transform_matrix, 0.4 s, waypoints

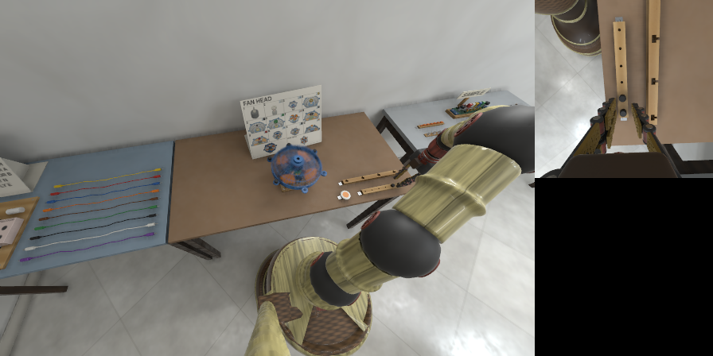R 369 -509 64, 0 1 -100, 100 6 0, 31. Base. Camera 42 175 793, 51 -7 -86, -15 -99 0
matrix: -0.059 0.998 0.001 0.369 0.998 0.059 0.007 -0.509 0.007 0.002 -1.000 0.064; gripper: 0.031
base: 0.000 0.000 0.000

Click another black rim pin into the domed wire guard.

matrix: -0.058 0.998 0.002 0.369 0.998 0.058 0.005 -0.505 0.005 0.002 -1.000 0.061
